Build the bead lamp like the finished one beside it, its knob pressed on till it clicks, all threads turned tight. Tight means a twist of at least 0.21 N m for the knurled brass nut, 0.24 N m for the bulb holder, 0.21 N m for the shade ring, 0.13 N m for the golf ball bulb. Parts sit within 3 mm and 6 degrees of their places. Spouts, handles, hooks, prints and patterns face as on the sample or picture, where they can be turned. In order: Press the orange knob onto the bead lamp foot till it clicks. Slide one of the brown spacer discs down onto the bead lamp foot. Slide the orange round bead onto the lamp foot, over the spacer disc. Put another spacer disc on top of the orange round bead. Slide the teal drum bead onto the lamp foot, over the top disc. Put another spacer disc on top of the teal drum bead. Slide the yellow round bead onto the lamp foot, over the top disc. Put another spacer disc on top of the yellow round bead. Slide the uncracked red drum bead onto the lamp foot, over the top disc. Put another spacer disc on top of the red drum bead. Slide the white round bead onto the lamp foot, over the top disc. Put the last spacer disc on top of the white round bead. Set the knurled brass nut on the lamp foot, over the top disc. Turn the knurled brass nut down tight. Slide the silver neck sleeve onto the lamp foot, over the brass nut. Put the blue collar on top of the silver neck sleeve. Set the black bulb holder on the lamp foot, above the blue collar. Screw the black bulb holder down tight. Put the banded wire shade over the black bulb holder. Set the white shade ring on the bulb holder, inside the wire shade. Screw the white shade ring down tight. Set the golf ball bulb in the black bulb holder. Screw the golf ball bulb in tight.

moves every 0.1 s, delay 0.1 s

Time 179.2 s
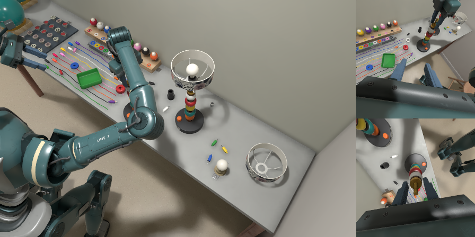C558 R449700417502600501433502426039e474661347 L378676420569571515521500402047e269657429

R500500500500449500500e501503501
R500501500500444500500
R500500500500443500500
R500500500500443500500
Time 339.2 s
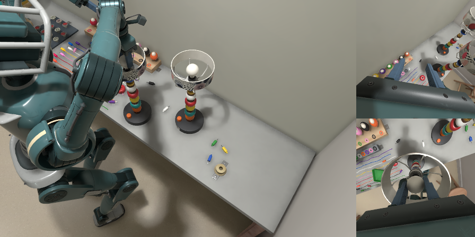C558 R449674417501600500568499427041e456606342 L427663479571571502502500400055e326661502

R500501499500526500500e502502499
R500501499500526501500e505503499
R500501499500525500500
R500501499500525501500e499500500
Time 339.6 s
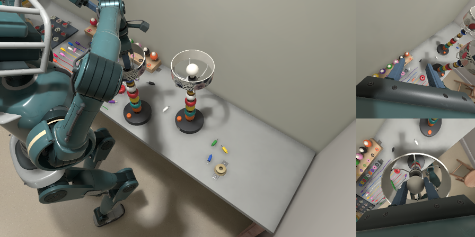C558 R450674416501600500536500407041e456606342 L427663479571571502502500400055e326661502

R500501499500526501500e503502499
R500501499500526500500
R500501499500526500500e500500499
R500501499500525500500e502501499
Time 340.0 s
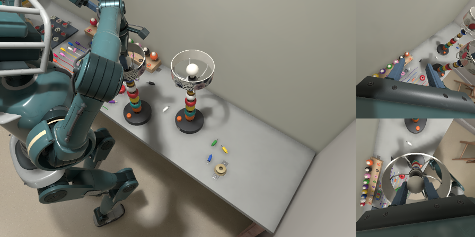C558 R450675416501600500499500400041e455606342 L427663479571571502502500400055e326661502

R501501499500525501500
R501501499500521500500e499499499
R501501499500517500500e503502499
R501501499500509500500
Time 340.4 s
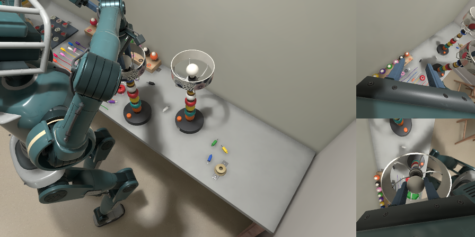C558 R449675416501600500465500406041e455605342 L426663479571570502502500400055e326661502

hold
hold
R501501499500500500511
hold
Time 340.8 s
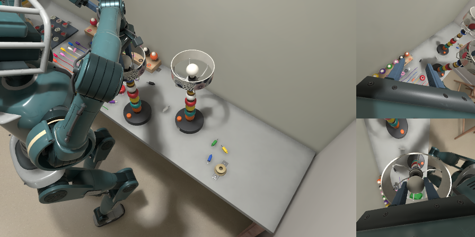C558 R450675416501600500458501409041e456606341 L426663479571570502502500400055e326661502

hold
hold
R499500501500498500500
R499500500500486500500
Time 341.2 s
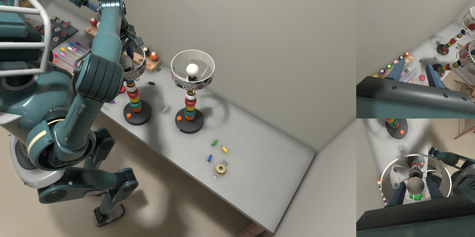C558 R450675416501600500457501410052e456606341 L427663479571571502502500400055e326661502

R500500500500472500500
R501500500500458500500
R500500500500448500500
R500501500499444499500
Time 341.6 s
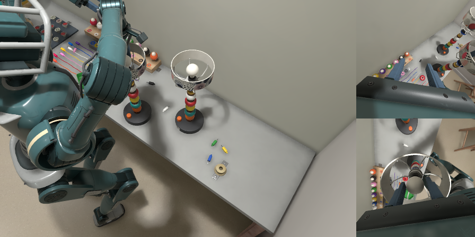C558 R450675416501600500493500400052e461609341 L427663479571571502502500400055e326661502

R500501500499443499500
R500500500500443500500e517516504
R500500500500443500500
R500500500500442500500
